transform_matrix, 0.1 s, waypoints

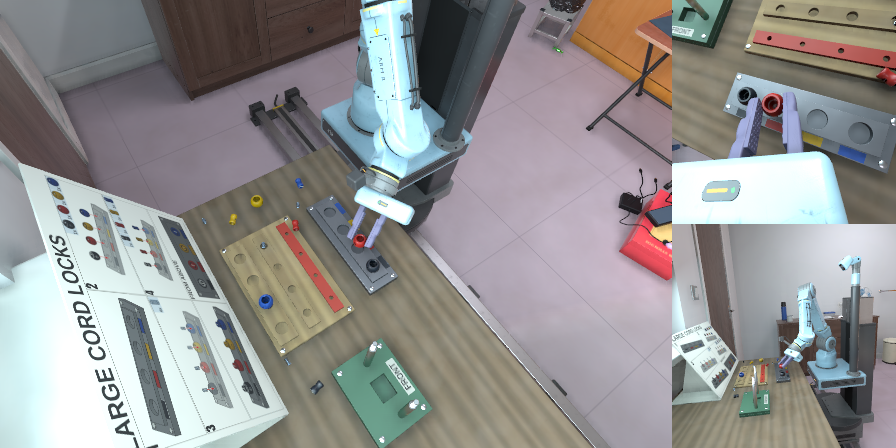R 419 383 51, 75 38 -55, 45 -90 -2, 24. Base. Camera 682 671 695, -32 -43 -85, -83 55 4
matrix: 0.496 0.445 0.745 0.419 0.230 -0.895 0.382 0.383 0.837 -0.018 -0.547 0.051; gripper: 0.024
base: 0.000 0.000 0.000

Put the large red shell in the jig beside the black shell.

matrix: 0.496 0.445 0.746 0.420 0.230 -0.895 0.381 0.382 0.837 -0.018 -0.546 0.039; gripper: 0.015
